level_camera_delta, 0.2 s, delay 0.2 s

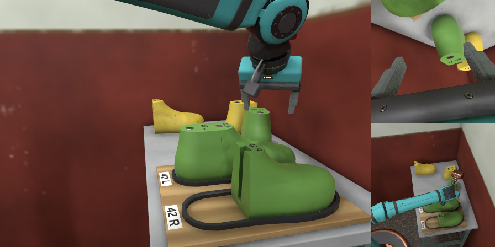R 186 115 531, 23 80 56, -92 -1 39, 85. Camera 269, -1 28 96, 100 2 0

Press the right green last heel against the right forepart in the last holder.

R518504601530458493500
